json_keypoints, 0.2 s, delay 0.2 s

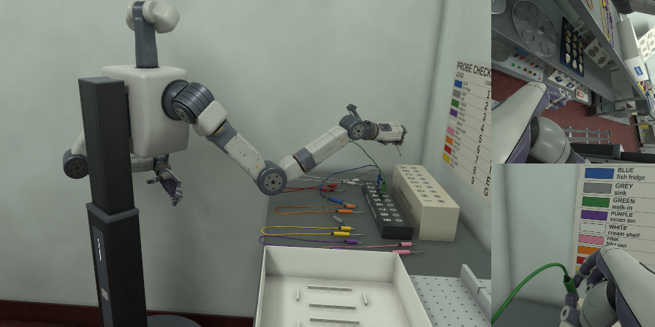R 720 -530 202, 73 8 -68, 51 -71 48, 2, tips 19 34 107, 18 57 109, 7 45 62, -10 43 56, -22 42 51. L 98 27 15, -83 -56 -3, -51 73 46, 96, tips 15 12 123, 21 -106 124, 4 -106 125, -13 -107 122, -28 -104 102. Base. Camera -656 -1246 591, 64 70 -31, 74 -67 1
{"right": {"points": [632.2, -539.4, 282.7, 714.5, -522.2, 196.4, 725.8, -537.9, 206.9], "thumb": [18.5, 34.1, 107.1], "index": [18.3, 57.1, 108.6], "middle": [6.6, 45.2, 62.5], "ring": [-9.8, 42.6, 55.6], "little": [-22.1, 41.7, 50.5]}, "left": {"points": [198.1, 93.5, 18.7, 68.9, 69.3, 41.0, 127.8, -15.5, -11.9], "thumb": [15.0, 12.0, 123.1], "index": [21.1, -105.6, 124.2], "middle": [4.0, -106.2, 125.3], "ring": [-12.6, -106.9, 121.5], "little": [-28.2, -104.4, 102.2]}, "base": [0.0, 0.0, 0.000]}

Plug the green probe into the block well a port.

{"right": {"points": [629.4, -583.3, 288.2, 718.0, -568.1, 208.1, 722.1, -587.4, 211.5], "thumb": [21.0, 56.1, 93.1], "index": [23.1, 38.0, 94.6], "middle": [6.6, 45.0, 61.7], "ring": [-10.0, 42.1, 55.8], "little": [-21.6, 41.4, 50.7]}, "base": [-0.2, -0.2, 0.000]}
